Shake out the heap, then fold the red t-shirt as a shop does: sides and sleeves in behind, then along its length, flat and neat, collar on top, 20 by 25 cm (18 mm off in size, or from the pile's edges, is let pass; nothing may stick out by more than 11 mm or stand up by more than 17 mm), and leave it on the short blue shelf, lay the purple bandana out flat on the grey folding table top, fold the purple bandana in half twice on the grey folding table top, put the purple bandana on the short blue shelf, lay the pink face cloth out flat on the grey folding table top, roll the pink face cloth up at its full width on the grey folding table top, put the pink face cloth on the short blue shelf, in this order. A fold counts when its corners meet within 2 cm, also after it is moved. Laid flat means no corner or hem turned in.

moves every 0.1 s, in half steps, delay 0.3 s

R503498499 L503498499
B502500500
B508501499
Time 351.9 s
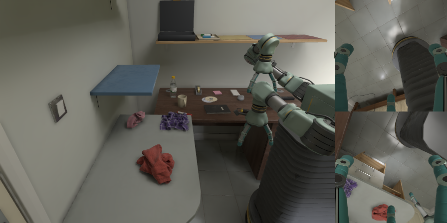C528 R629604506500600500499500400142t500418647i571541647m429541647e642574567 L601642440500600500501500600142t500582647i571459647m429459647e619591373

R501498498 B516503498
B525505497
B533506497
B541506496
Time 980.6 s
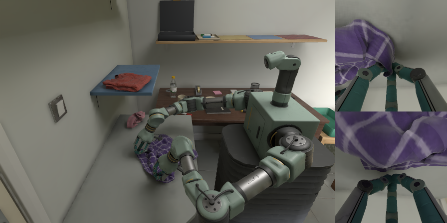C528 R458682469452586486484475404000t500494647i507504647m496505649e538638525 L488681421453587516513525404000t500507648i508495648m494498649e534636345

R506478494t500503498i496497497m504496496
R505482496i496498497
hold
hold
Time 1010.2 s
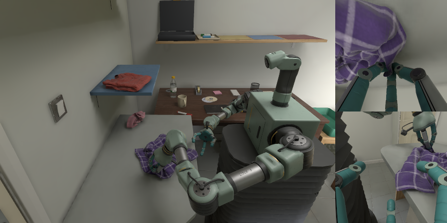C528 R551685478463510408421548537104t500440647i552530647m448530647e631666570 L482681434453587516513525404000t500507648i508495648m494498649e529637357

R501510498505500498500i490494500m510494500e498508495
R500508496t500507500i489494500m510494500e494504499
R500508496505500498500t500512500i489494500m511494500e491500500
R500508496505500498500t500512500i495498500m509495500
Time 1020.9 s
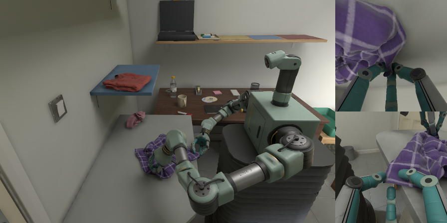C528 R545694473463524410422545544029t500481647i522511647m480512646e621668569 L482681434453587516513525404000t500507648i508495648m494498649e529637357

Rt500505500i493498499m504497500
Rt500505500i492497499m504498500
R503496499t500505500i494499499m504498500
Rt500506500i497500499m505498500
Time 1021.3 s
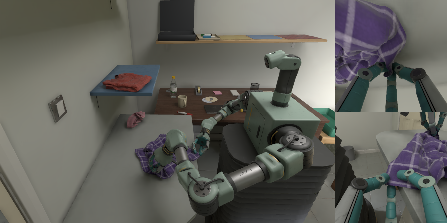C528 R545694473463524410422545544017t500488647i519509648m485508647e621668569 L482681434453587516513525404000t500507648i508495648m494498649e529637357

R504496497t500506500i497501498m505497500
Rt500506500m505497500
R502496496t500505499m505496499
R501496498m506495498
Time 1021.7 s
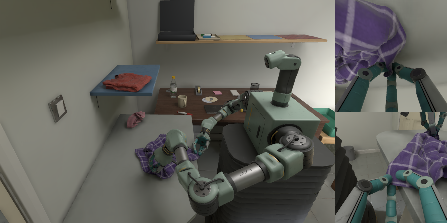C528 R545694473463524410422545544009t500494647i518508648m490506647e621667569 L482681434453587516513525404000t500507648i508495648m494498649e529637357

Rt500512493i486494494m514491492
Rt500521486i476487486m524485482
Rt500528480i469484478m532480472
Ri476488482m530479473
Rt500525482
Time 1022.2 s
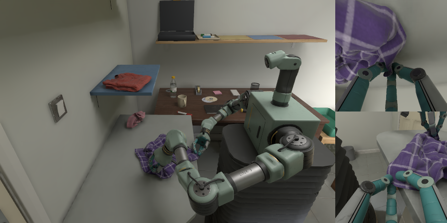C528 R545693473463524410422545544006t500496648i516508646m491507648e621667569 L482681434453587516513525404000t500507648i508495648m494498649e529637357

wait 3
R504494497
R508490498
R510484499
R513478498
R513474498
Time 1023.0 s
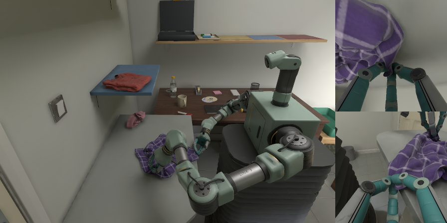C528 R545693473463524410422545544000t500499647i508503643m494509647e621667569 L482681434453587516513525404000t500507648i508495648m494498649e529637357

R510472499
R507472499
R506470501
R506470501
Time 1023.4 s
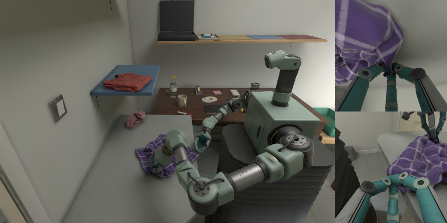C528 R547691473463524410422545544000t500499647i508503643m495509647e622665571 L482681434453587516513525404000t500507648i508495648m494498649e529637357

R505470503
R505470503
R504472505
R504472505
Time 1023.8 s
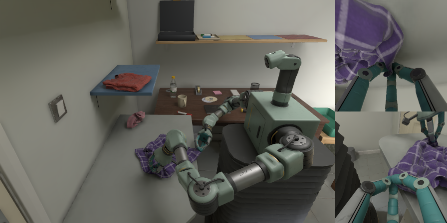C528 R548687473463524410422545544000t500499647i508503643m495509647e621661573 L482681434453587516513525404000t500507648i508495648m494498649e529637357

R503472506
R503476506
R503480504
R502488501
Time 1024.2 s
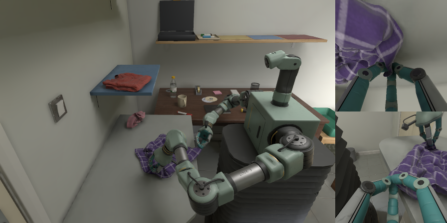C528 R548682474463524410422545544000t500499647i508503643m495509647e621658575 L482681434453587516513525404000t500507648i508495648m494498649e529637357

hold
hold
hold
hold
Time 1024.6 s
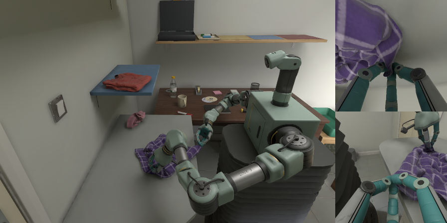C528 R549678475463524410422545544000t500499646i508503643m495509647e621655576 L482681434453587516513525404000t500507648i508495648m494498649e529637357

R500498500 B499500500
R496498498 B497500500
R492496498 B495500500
R489496499 B494500500
R484496500 B492500500
R479498500 B490500500
